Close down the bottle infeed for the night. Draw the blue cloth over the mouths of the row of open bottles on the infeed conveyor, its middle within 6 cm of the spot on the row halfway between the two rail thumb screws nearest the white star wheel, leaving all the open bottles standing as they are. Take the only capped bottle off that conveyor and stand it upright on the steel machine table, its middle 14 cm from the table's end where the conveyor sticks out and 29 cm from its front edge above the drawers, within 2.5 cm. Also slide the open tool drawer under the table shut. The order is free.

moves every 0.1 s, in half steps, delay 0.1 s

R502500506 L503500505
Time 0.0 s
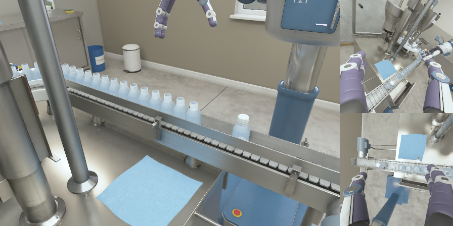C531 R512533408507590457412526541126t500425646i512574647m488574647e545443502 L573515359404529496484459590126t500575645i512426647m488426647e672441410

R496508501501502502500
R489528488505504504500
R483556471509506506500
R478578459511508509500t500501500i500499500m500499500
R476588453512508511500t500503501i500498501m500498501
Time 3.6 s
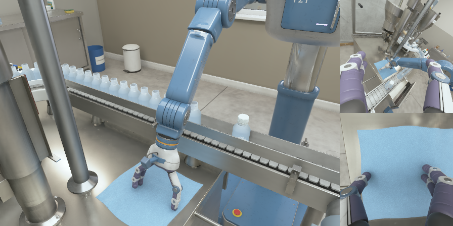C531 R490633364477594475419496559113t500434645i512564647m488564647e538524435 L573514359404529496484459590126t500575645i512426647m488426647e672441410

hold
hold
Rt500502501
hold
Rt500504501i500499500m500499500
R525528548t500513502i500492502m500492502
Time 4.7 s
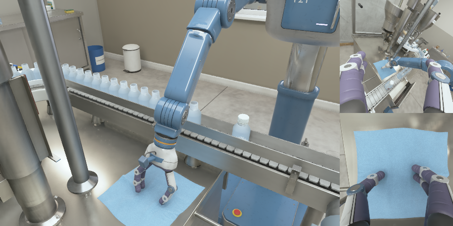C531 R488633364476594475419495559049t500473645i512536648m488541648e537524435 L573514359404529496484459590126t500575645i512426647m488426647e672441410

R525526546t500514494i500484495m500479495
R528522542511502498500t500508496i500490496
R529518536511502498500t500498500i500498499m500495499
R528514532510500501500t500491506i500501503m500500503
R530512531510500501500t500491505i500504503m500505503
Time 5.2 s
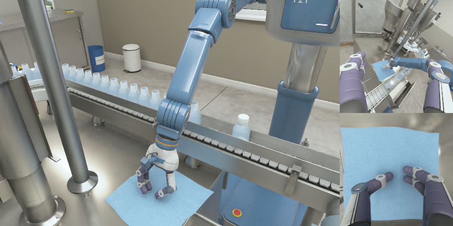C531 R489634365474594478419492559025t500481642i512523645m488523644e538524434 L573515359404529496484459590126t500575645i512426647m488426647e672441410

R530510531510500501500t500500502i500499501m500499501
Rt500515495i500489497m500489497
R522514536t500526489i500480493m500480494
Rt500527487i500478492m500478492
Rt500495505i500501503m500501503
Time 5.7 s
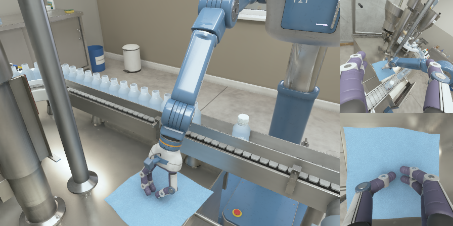C531 R491633364473594479419490558000t500499636i512508641m488509641e539523434 L573515359404529496484459590126t500575645i512426647m488426647e672441410

R520514537t500489510i500506506m500505506
Rt500489509i500505505m500505505
Rt500498504i500499502m500499502
Rt500503501i500495500m500495500
Rt500505500i500495500m500495500
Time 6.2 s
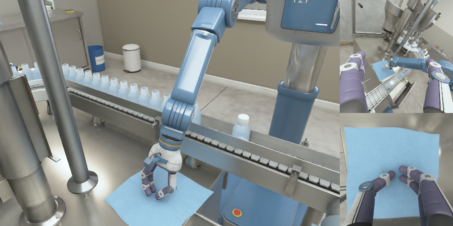C531 R491633364473594479419490558005t500490646i512512647m488512647e539523434 L573515359404529496484459590126t500575645i512426647m488426647e672441410

Rt500506500i500494500m500495500
R520514534t500506500i500495500m500495500
R519506533t500505500i500494500m500495500
R519494533506500498500i500494500m500494500
R517472529504500499500t500503499i500494499m500494499
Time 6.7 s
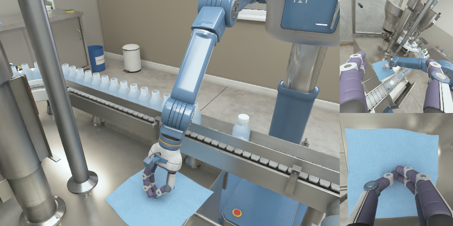C531 R491631364472594479419490558000t500496646i512506648m488506647e539521433 L573515359404529496484459590126t500575645i512426647m488426647e672441410

R515450526t500504498i500496498m500497498
R513434523503500498500t500515493i500489495m500490495
R513432523t500499499i500500499m500499499
R514456524
R512482521
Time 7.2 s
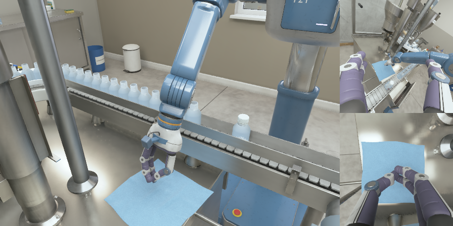C531 R490614364472593478419490558000t500495646i512505647m488504647e540505434 L573514359404529496484459590126t500575645i512426647m488426647e672441410

R512506521504502499500
Rt500502499i500498499
Rm500498499
hold
hold
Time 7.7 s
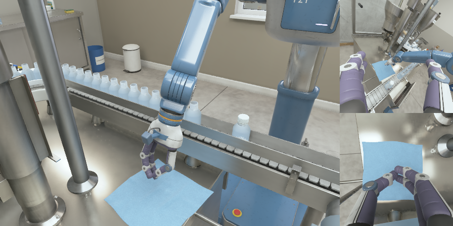C531 R491614364472594479420489559000t500495646i512504647m488504646e541504434 L573515359404529496484459590126t500575645i512426647m488426647e672441410

hold
R508502516
hold
hold
hold
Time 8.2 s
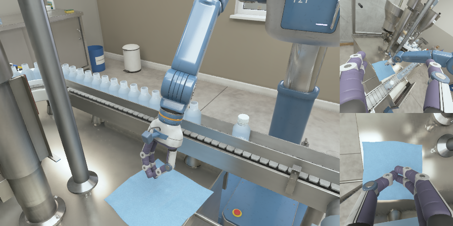C531 R491614365472594479420489559000t500495646i512504647m488504646e541504434 L573515359404529496484459590126t500575645i512426647m488426647e672441410

hold
hold
hold
hold
hold
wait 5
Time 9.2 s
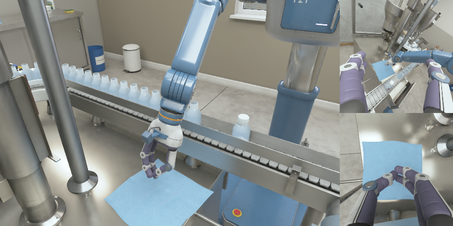C531 R491614365472594479420489559000t500495646i512504647m488504646e541504434 L573515359404529496484459590126t500575645i512426647m488426647e672441410

hold
hold
hold
hold
hold
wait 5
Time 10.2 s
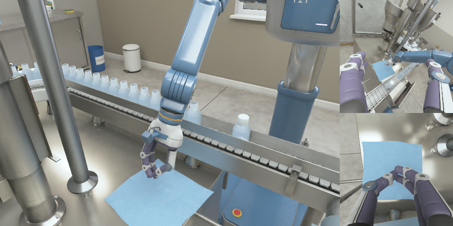C531 R491614365472594479420489559000t500495646i512504647m488504646e541504434 L573515359404529496484459590126t500575645i512426647m488426647e672441410

hold
hold
hold
hold
hold
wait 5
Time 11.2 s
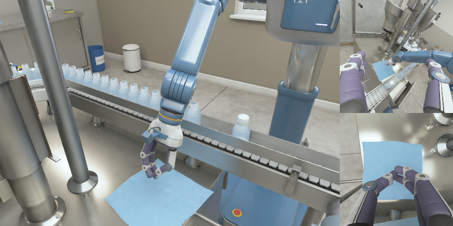C531 R491614365472594479420489559000t500495646i512504647m488504646e541504434 L573515359404529496484459590126t500575645i512426647m488426647e672441410

hold
hold
hold
hold
hold
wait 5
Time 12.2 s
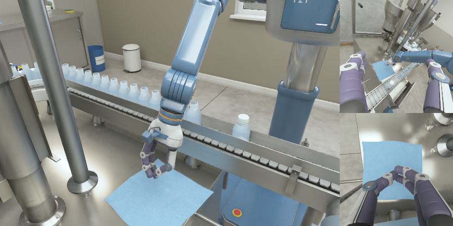C531 R491614365472594479420489559000t500495646i512504647m488504646e541504434 L573515359404529496484459590126t500575645i512426647m488426647e672441410

hold
hold
hold
hold
hold
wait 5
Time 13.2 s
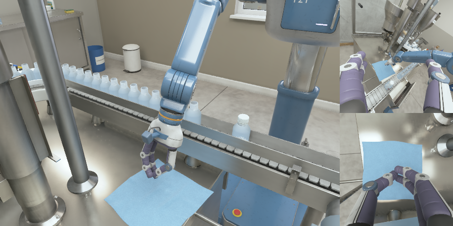C531 R491614365472594479420489559000t500495646i512504647m488504646e541504434 L573515359404529496484459590126t500575645i512426647m488426647e672441410

hold
hold
hold
hold
hold
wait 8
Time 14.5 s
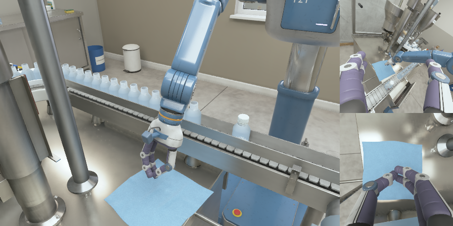C531 R491614365472594479420489559000t500495646i512504647m488504646e541504434 L573515359404529496484459590126t500575645i512426647m488426647e672441410

hold
hold
hold
hold
hold
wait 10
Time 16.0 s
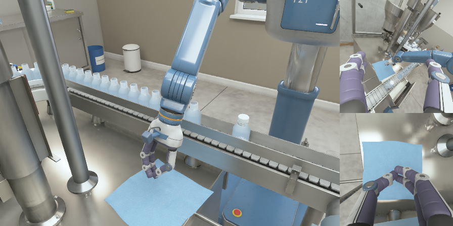C531 R491614365472594479420489559000t500495646i512504647m488504646e541504434 L573515359404529496484459590126t500575645i512426647m488426647e672441410

hold
hold
hold
hold
hold
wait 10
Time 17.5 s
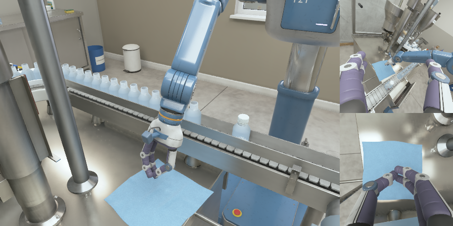C531 R491614365472594479420489559000t500495646i512504647m488504646e541504434 L573515359404529496484459590126t500575645i512426647m488426647e672441410

hold
hold
hold
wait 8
R515518512501502497500t500501500i500499500m500499500
R523534509499504496500t500499500i500501500m500501500
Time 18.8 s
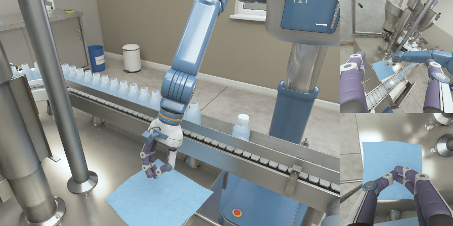C531 R491615364472594479420490559000t500495646i512504647m488504646e541505434 L573515359404529496484459590126t500575645i512426647m488426647e672441410

R527544508499506496500t500486500i500514500m500514500
R528542510501506497500t500494500i500505500m500505500
R527542511502506496500t500485500i500515500m500515500
R528542513501506494500t500496500i500505500m500505500
R527542516501506494500t500485500i500515500m500516500
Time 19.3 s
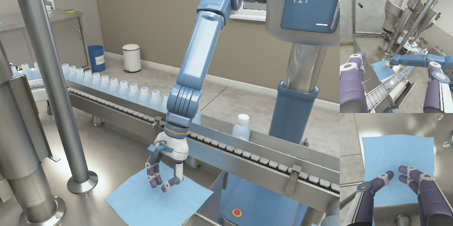C531 R496625362474594478423494563018t500482646i512516647m488516646e542514432 L573515359404529496483459590126t500575645i512426647m488426647e672441410

R525536519502506496500t500477500i500523500m500524500
R522526522t500467499i500533500m500533500
Rt500463500i500539500m500538500
R515510526t500473499
Rt500483499i500517499
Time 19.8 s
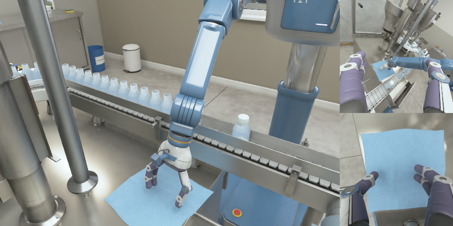C531 R497628361475594478425495565100t500441646i512558648m488558648e543518432 L573515359404529496484459590126t500575645i512426647m488426647e672441410

Rm500506499
hold
Rt500499500
Rt500501500
R515518526501500502500t500501500
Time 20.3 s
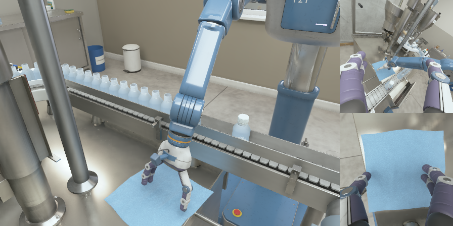C531 R497628361475594478425495565112t500434645i512564647m488564647e543518432 L573515359404529496484459590126t500575645i512426647m488426647e672441410

R511528519494500509500
R510532515492500510500
R509526511494500509500
R508518512496500508500
R508516516
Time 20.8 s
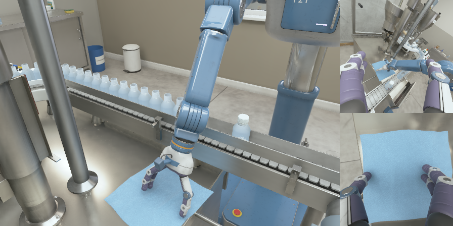C531 R497633359468590471425495565112t500435645i512564647m488564647e543521431 L573515359404529496484459590126t500575645i512426647m488426647e672441410

R509514521
R511514524504500499500
hold
hold
hold
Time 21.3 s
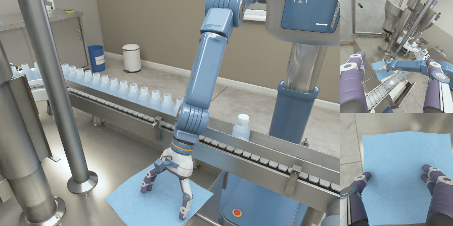C531 R497633358469590469424496565112t500435645i512564647m488564647e543523432 L573514359404529496484459590126t500575645i512426647m488426647e672441410

R513512530t500502501m500499500
R509508532t500504501i500498500m500498500
R503504534t500513502i500492501m500491501
R502504532t500524502i500483502m500483502
R504506531505500504500t500527501i500480502m500480502
R506508530t500529498i500478500m500478500
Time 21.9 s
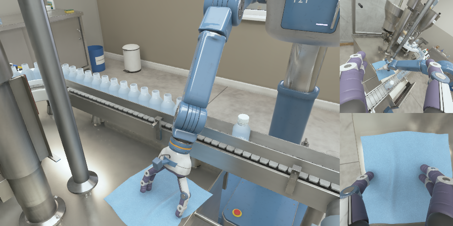C531 R495633359468590470424495565088t500448647i512553648m488552648e542521432 L573515359404529496484459590126t500575645i512426647m488426647e672441410

R506508530t500527495i500479498m500479498
R507508524506502501500t500522494i500481497m500480497
R509506521t500519493i500481495m500478495
R511504517504502502500t500521492i500477493m500473493
Rt500511497i500485496m500482496
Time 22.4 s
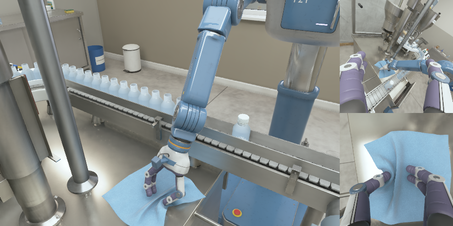C531 R494633361467590472424493565023t500484640i512523645m488525645e542522432 L573514359404529496484459590126t500575645i512426647m488426647e672441410

Rt500501502i500495500m500493500
R508498516501500502500t500495505i500501503m500500503
Rt500493505i500504503m500504503
Rt500494504i500503502m500504503
Rt500497502i500501501m500503502
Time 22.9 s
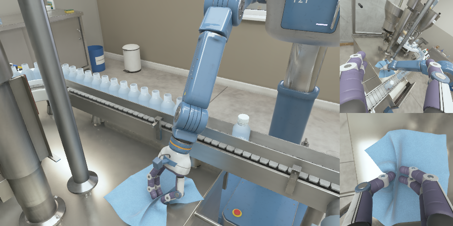C531 R495633361466590472424492565010t500487643i512515645m488512644e543522432 L573514359404529496484459590126t500575645i512426647m488426647e672441410

Rt500498501i500501501m500504502
Rt500499501
Rt500503499i500497499m500500501
Rt500513495i500490497m500493499
Rt500523488i500481492m500485494
Rt500524486i500480491m500481492
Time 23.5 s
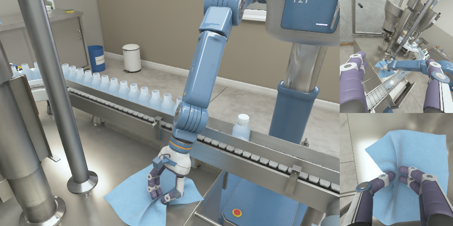C531 R495633361466590472424492565000t500494640i512509643m488509643e543522432 L573514359404529496484459590126t500575645i512426647m488426647e672441410

Rt500518490i500484493m500483493
hold
R508498516t500518490i500485493
R508490516i500484492m500483492
R507480514t500519489
R505468511t500516491i500486494m500485493
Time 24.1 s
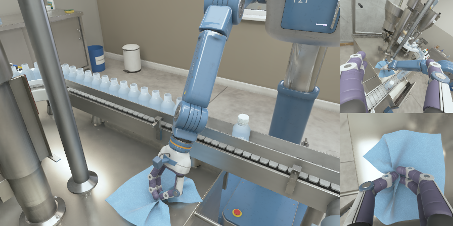C531 R495632361466590473424492565000t500496641i512508643m488507644e543520432 L573515359404529496484459590126t500575645i512426647m488426647e672441410

R504456509t500511495i500490496m500490496
R506442513t500505498i500494498m500494498
R508436512t500505498i500495498m500494498
R507440510i500494498
R504450509m500493498
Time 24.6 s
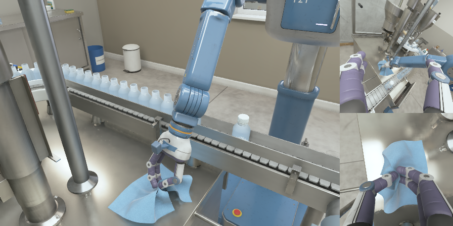C531 R495618361466590472424492565000t500495642i512508644m488508645e544507432 L573514359404529496484459590126t500575645i512426647m488426647e672441410

R504472509498500501500
Rt500506498
Rt500507497i500494498m500493497
Ri500493498
Rm500492497
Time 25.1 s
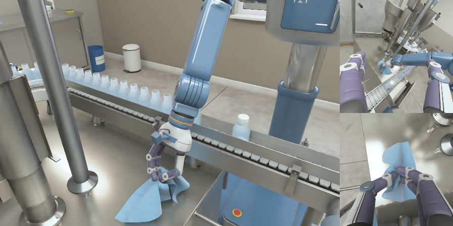C531 R495615361466590472424492565000t500495642i512508645m488508645e544503432 L573515359404529496484459590126t500575645i512426647m488426647e672441410

R503496508
Rt500508497
Ri500493497
hold
Rm500491496
Ri500492497
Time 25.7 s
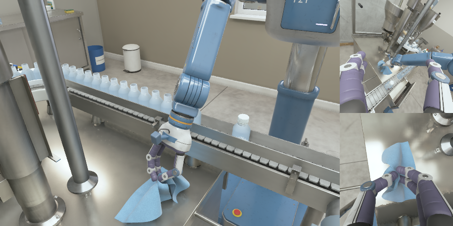C531 R495615361466590472424492565000t500495643i512507645m488508646e544503432 L573515359404529496484459590126t500575645i512426647m488426647e672441410

Rt500508496
R504496507
R503482508501500502500t500509496
R500462507502496503500
R496434512503492505500
R492412517505488504500
R487394523505484504500i500491496m500490496
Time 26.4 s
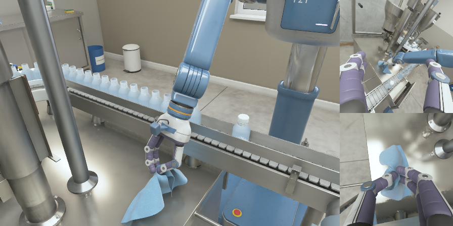C531 R493603363466590472421489560000t500495643i512507646m488508646e545493434 L573515359404529496484459590126t500575645i512426647m488426647e672441410

R479394530507480503500t500512494i500488495m500488495
R469396537507474503500t500515491i500486493m500485493
R459402547508470502500t500518489i500484492m500483491
R453414555507466500500t500521487i500482490m500481490
R449426560506464498500t500523485i500480489m500478489
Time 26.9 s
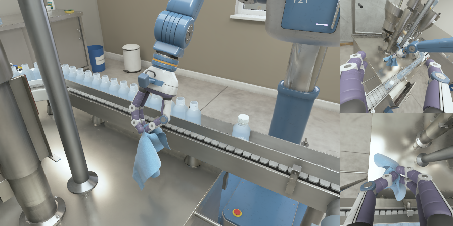C531 R485578372472591470410485540000t500495643i512507645m488507646e540474447 L573515359404529496484459590126t500575645i512426647m488426647e672441410

R445436565505462497500t500524485i500479489
R447448569505462497500
R450458569505462497500m500479488
R449462572502460496500
R451468571502462496500m500478488
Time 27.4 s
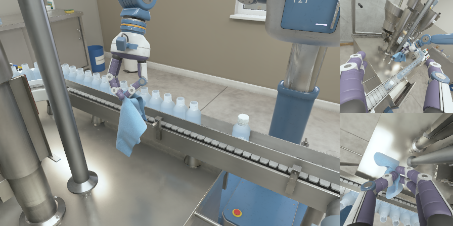C531 R472566388487593465401488506000t500496643i512507645m488507646e526468467 L573515359404529496484459590126t500575645i512426647m488426647e672441410

R454470571501462497500
R458474574499462496500
R459476573498464497500
R461478572498464497500
R466480571498464497500t500521487i500482490m500481490
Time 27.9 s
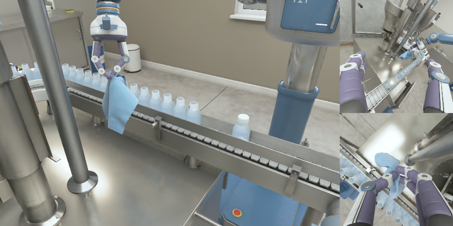C531 R461559405503592461404492473000t500496643i512506645m488507646e515471483 L573515359404529496484459590126t500575645i512426647m488426647e672441410

R469482569498464497500t500523485i500480489m500479489
R476484564496464498500
R482486560496462498500t500521487i500482491m500481490
R491488552496464498500t500515492i500487494m500485493
R501492540496468498500t500510495i500491496m500490495
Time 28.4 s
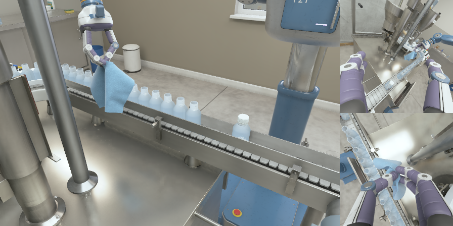C531 R454556419519590461419492442000t500496643i512506645m488507646e509477490 L573515359404529496484459590126t500575645i512426647m488426647e672441410

R508496531496472498500t500509496i500492496m500491496
R509498521498482497500
hold
hold
hold
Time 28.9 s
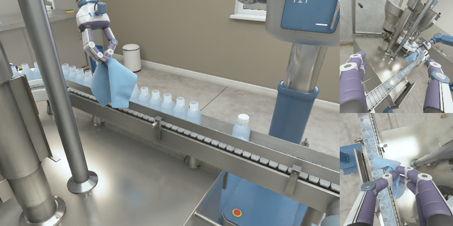C531 R455556421527589462428492431000t500495643i512507646m488507646e508480490 L573515359404529496484459590126t500575645i512426647m488426647e672441410

R505498511501502502500
hold
hold
hold
hold
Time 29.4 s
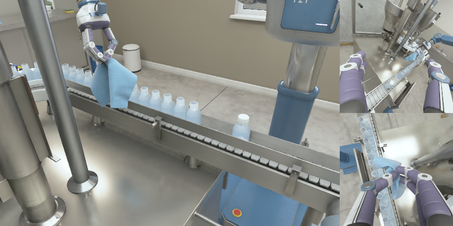C531 R455556421526589462428492431000t500495643i512507646m488507646e508480490 L573515359404529496484459590126t500575645i512426647m488426647e672441410

hold
hold
hold
hold
hold
